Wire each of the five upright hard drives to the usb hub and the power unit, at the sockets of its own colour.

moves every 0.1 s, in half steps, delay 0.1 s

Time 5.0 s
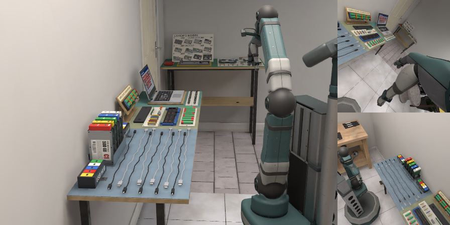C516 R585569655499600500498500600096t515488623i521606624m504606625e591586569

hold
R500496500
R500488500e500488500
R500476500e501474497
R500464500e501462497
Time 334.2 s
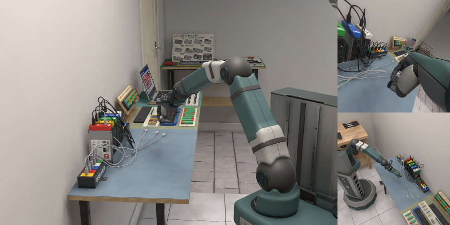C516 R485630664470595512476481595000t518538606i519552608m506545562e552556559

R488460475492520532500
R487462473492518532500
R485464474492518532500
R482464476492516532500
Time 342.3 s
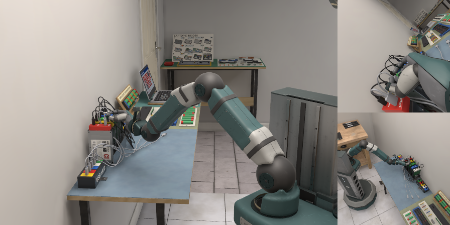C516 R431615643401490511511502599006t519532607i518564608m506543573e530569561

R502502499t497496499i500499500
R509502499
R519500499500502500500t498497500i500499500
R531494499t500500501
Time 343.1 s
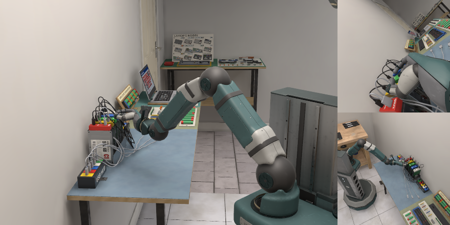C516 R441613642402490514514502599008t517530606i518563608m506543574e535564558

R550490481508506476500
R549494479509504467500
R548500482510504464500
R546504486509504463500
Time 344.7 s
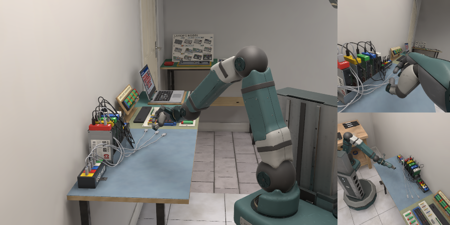C516 R480626635435573521497469595007t517531607i518563608m506543574e559546540

R506502501501500497500
hold
hold
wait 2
B498500503
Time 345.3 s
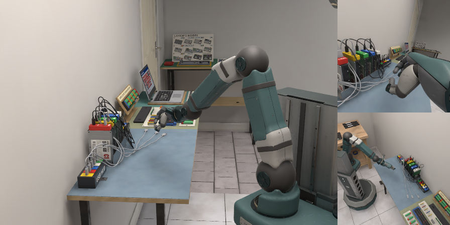C516 R481626635437575521495469595007t517531607i518563608m506543574e560546540

B493500511
B487500521
R500500500 B480500528
B474499535
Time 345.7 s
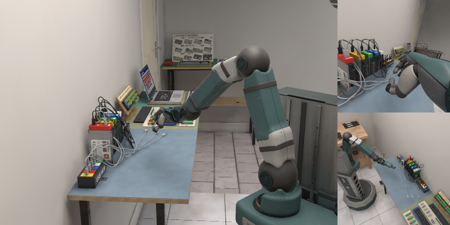C516 R478626632436575518491469595007t517531607i518563608m506543574e562546540

B468499543
R500500500 B464499549
B460499555
R499500498 B457499563
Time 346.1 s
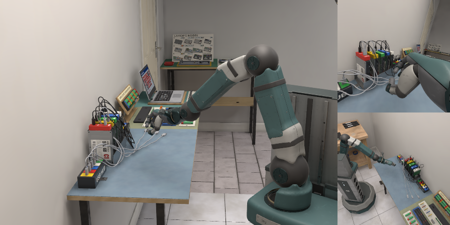C516 R473626623434575508476469592007t517531607i518563608m506543574e569546545

B455499569
B454498573
B454498574
R499500498 B455498574
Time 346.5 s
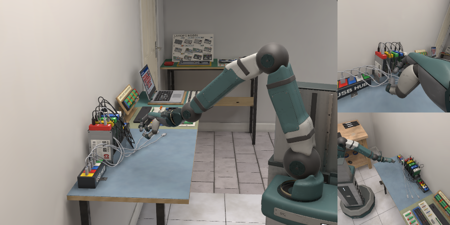C516 R469626610434575493457469585007t517531607i518563608m506543574e580546555

B456498573
B459498568
B462499563
B467499556
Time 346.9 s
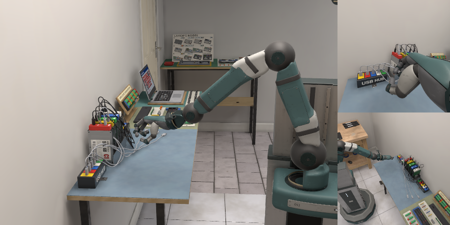C516 R467626595437575479439469573007t517531607i518563608m506543574e587546566

B472499550
R499500498 B477499540
R500500500 B483500529
B489500518
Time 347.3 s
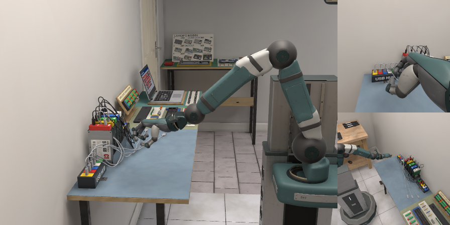C516 R468626585441575470429469563007t517531607i518563608m506543574e591546574

R500500500 B495500508
B492500495
B480501479
R499500506 B464501460
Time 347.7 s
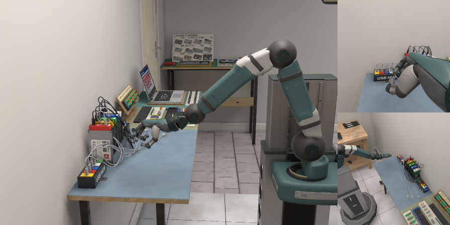C516 R468626585441575469428469562007t517531607i518563608m506543574e592546578

B452502446
R501500504 B445503437
B443504433
B445504436
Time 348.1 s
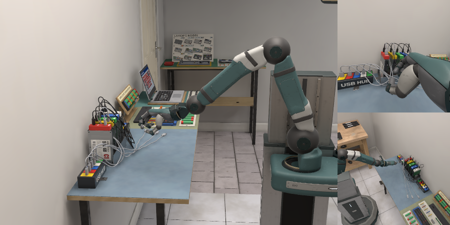C516 R472627627437575477437469572007t517531607i518563608m506543574e593546601

B450503443
B460502456
R501498497 B473502470
R499500496 B488501486
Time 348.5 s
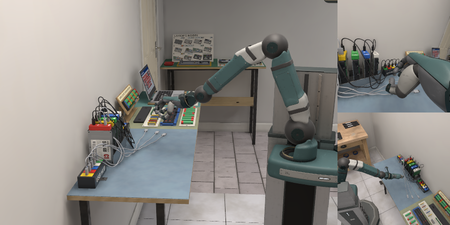C516 R484627673434575488451469581007t517531607i518563608m506543574e599546627

R498500494
hold
hold
hold
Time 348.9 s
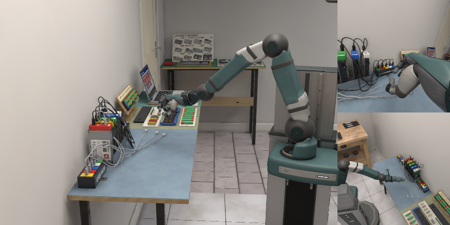C516 R486626679434575490452469582007t517531607i518563608m506543574e600546630

hold
R496502508502500496500 B500500500
R490506521506498491500
R482512538512496485500
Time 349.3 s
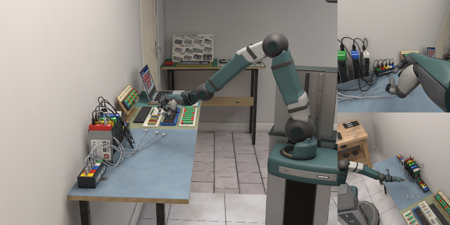C516 R486627680435575490452469582007t517531607i518563608m506543574e600546631

R477514552515494480500
R473516557518492476500
R473516557519490475500
R475516556518488473500
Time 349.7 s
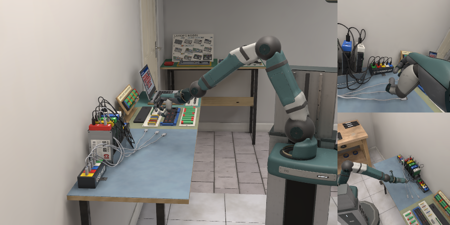C516 R482630690447585496444468576007t517531607i518563608m506543574e593549635

R475514556518486473500
R476514554518486473500
R477514552517484474500
R476516550517484474500
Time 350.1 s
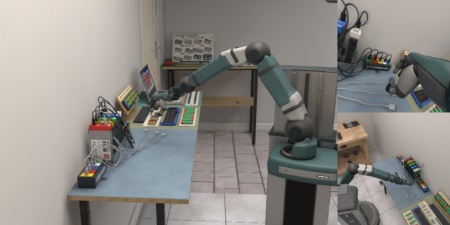C516 R477634702465594504430472566007t517531607i518563608m506543574e585555642

R476516550515482473500
R477518552514482474500
R477522552515482476500
R476528550513480477500
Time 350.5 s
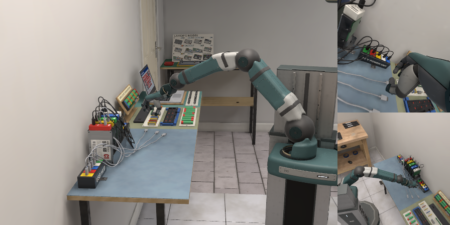C516 R472638713484598511417481553007t517531607i518563608m506543574e577564649

R476532547513480477500
R478536546512480478500
R480538545510480479500
R485532534507484486500
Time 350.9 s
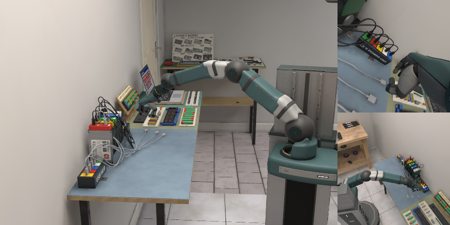C516 R468645724500598519408493538007t517531607i518563608m506543574e567578657

R490524521505490489500
R494514513504494495500
R496510508
R498504504502498499500
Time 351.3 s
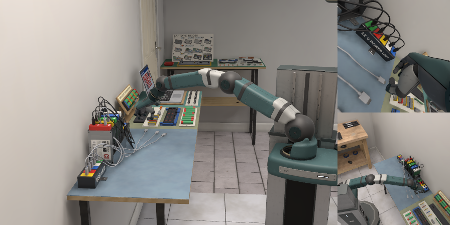C516 R465650730507597523404500529007t517531607i518563608m506543574e562589662

hold
R500500500500500500500
hold
hold
R499514496
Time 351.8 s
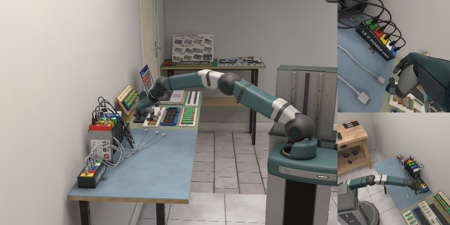C516 R465651730507597524404500529007t517531607i518563608m506543574e562590662

R499530491
R498542487498500501500
R498548487
R501544490
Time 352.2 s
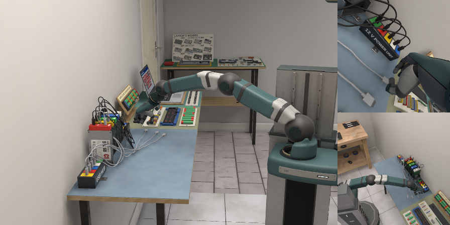C516 R465656729507597524404500529007t517531607i518563608m506543574e562590662

R499534496
R499526498
R499524498
R502514499
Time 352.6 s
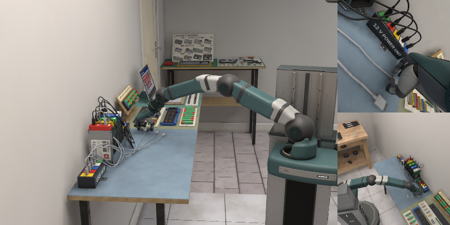C516 R465665727507597523404500529007t517531607i518563608m506543574e561592662

hold
Ri500501500
R500504500t500504500i500495500
hold
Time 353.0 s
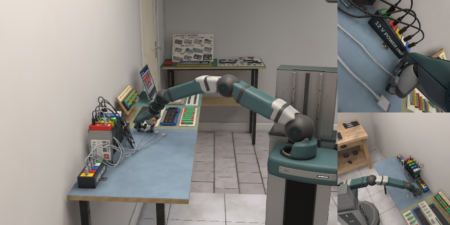C516 R465666727507597523404500529007t517531607i518563607m506543574e561592662

Rt500504500
Ri500495501
Rt500502500
Ri500495500
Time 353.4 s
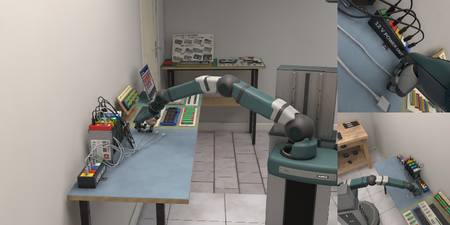C516 R464666727506597523404499529000t517535607i518558608m506543574e561592662

Rt500497500i501495500
Ri501495500
Rt500499500i500499500
Rt500503499i500498499m500500499
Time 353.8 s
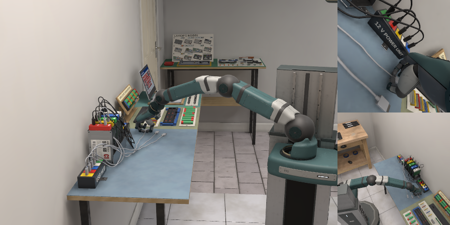C516 R464666727506597523404499529000t517534607i519554608m506543574e561592662

Rt501506497i501496497m500500497
Rt501506497
Rm500500497
Rm500500497
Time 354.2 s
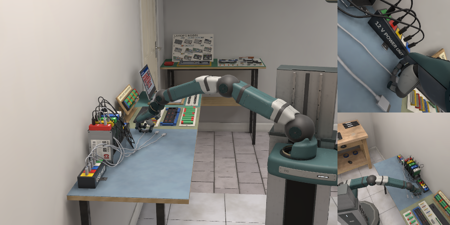C516 R464666727506597523404500529000t518537605i520553607m506543571e561592662

Rm500500497
Rm500500497
Rm500500497
Rm500500497
hold
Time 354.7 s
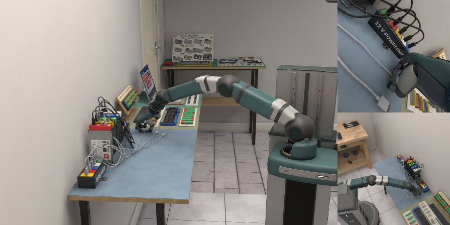C516 R464666727506597523404500529000t518537605i520553607m507543567e561592662

R502500499t500505498i500495498m500501498
R502488499t501510495i501491495
R502472499t501511494i502490494
R506452494t501507497i501493496m500501498
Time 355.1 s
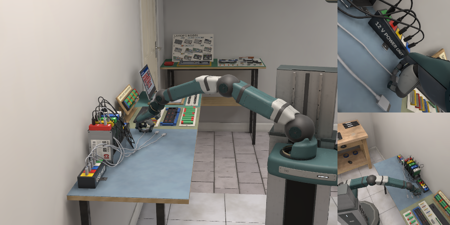C516 R465665727507597523404500529000t518538605i520553607m507544564e561592662

R514442481500498500500t500505498i499495497
R527438458500496500500
R541436439500496500500
R549434429499494498500i501494497
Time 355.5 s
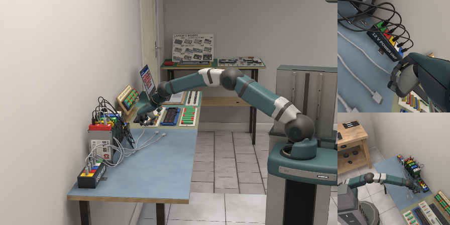C516 R468654722506597524404500527000t517538605i520553608m507545563e565581658

R549436426499494498500t501506497m500500501
R550438423499494498500t501507497i501493496
R550438423499494498500i501492495m500499502
R548438424499494498500t501508496
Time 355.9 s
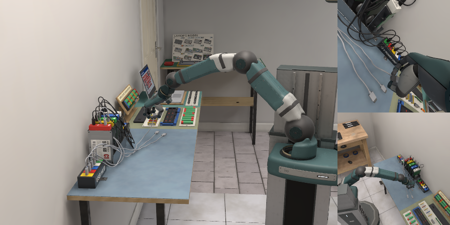C516 R478640707505597524403499523000t517538606i520553608m507545563e577562647

R545442431499494498500t501509496i500491495
R538452441499494498500t501509495m500500501
R528464455499496498500t501510495i498491495
R517478472t500510495i496493495
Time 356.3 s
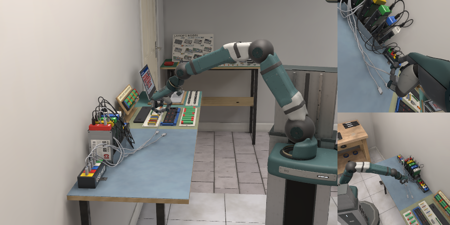C516 R488628692504597524402499519000t519538606i524551608m507544565e590551637

R509488482499498498500t500508496i497493496
R503494491t501507497i499493496m500500499
Rm500501498
hold
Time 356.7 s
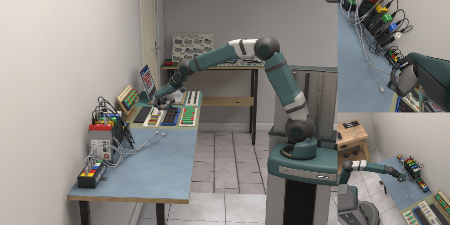C516 R491625688504597524401500517000t517539606i520552609m506544565e593549634

hold
hold
B503500499
B512500497
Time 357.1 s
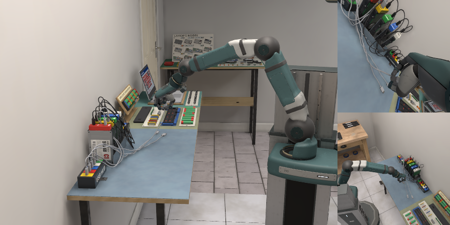C516 R491625688504597524401500517000t516539606i519552609m507545563e593549634

B524500493
B536500488
B547499485
B555499482
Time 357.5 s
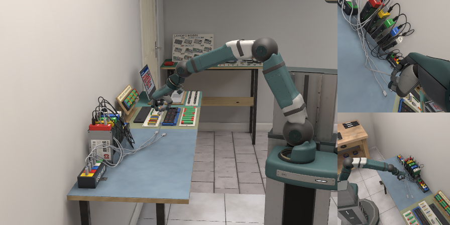C516 R487625680505597523402500519000t516539606i519552609m507545563e589549626

B560499482
B563499482
B563499481
B560499482
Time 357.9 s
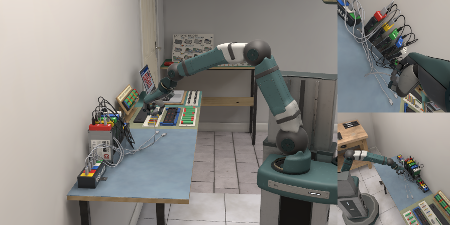C516 R478625664506597523403500525000t516539606i519552609m507545563e578549606

B555499484
B548499486
B538499489
B527500493
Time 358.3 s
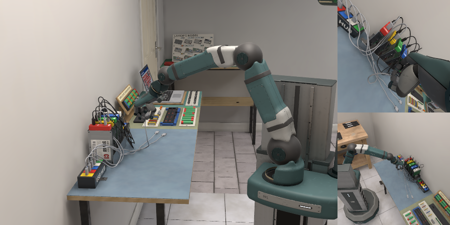C516 R470625651507597523404500530000t516539606i519552609m507545563e566549587

B515500497
B506500494
B506500481
R501500502 B513499463
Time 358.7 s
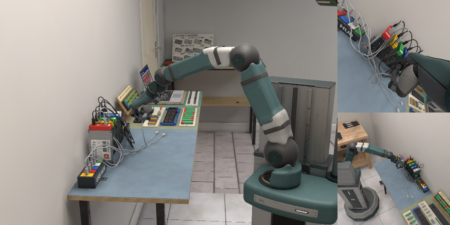C516 R469625649508597523405500531000t516539606i519552609m507545563e562549581

B519499448
R499500498 B522499443
B521499445
B517499455
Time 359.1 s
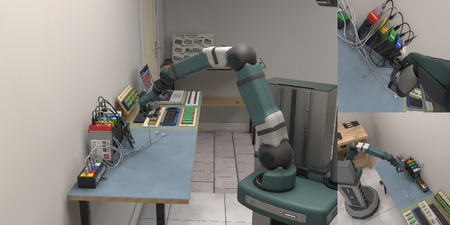C516 R477625661511597521411500546000t516539606i519552609m507545563e559549580

B510499473
hold
R500498500
hold
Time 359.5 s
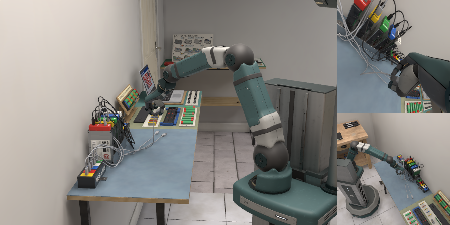C516 R482625666513597520414500552000t516539606i519552609m507545563e557549579

hold
hold
hold
R499498498499502503500
R497494495499506506500
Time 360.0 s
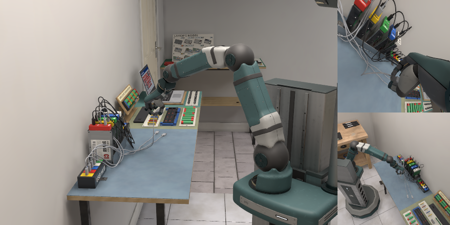C516 R481624666513597520414500552000t516539606i519552609m507545563e558549579

R493488493498510511500
R491482489496514515500
R489478488495520521500
R488476486493524526500
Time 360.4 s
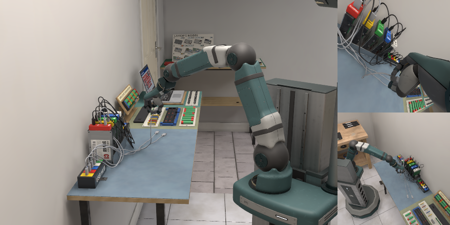C516 R479621664505598517420494559000t516539606i519552609m507545563e559548578

R487478485493524529500
R486478486493524529500
R487480487493522529500
R487480487491522530500
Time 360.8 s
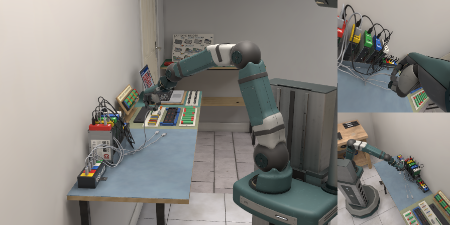C516 R476616661487598513435481573000t516539606i519552609m507545563e562546574

R485482488488522529500
R485484488488520529500
R486486490490520531500
R486486490490520531500
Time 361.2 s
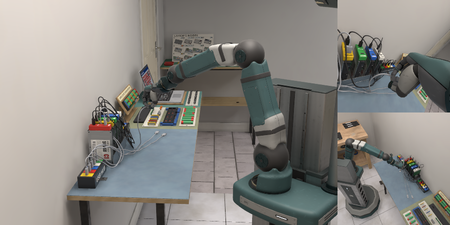C516 R472613659467594509453475584000t516539606i519552609m507545563e564545571

R484486491488518532500
R483488492488518532500
R483488492488516532500
R483490492488516532500
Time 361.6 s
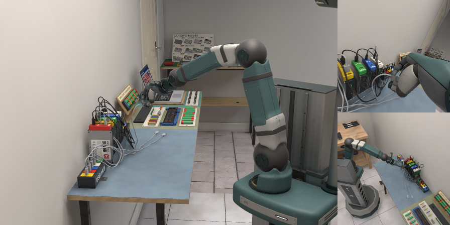C516 R468609657446584507472474592000t516539606i519552609m507545563e565544569

R481492493486514533500
R481494493486514533500
R479494495486512533500
R479496497485512532500
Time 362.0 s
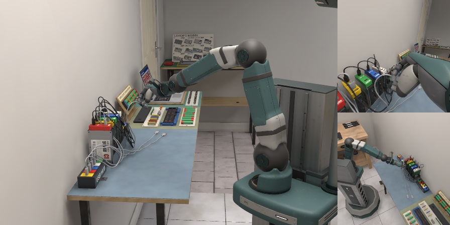C516 R463607655427569506488478597000t516539606i519552609m507545563e565544568

R477498498483510533500
R477500498485510534500
R477500498485510534500
R476502500483508533500
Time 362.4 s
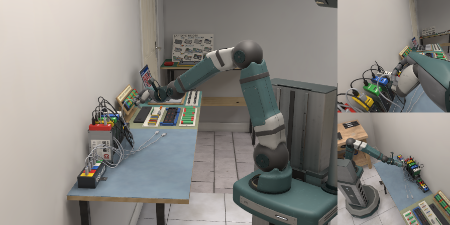C516 R458606655413549506500489599000t516539606i519552609m507545563e562545570

R474504501483508533500
R472502502482506534500
R472504502482506534500
R471504503482504534500
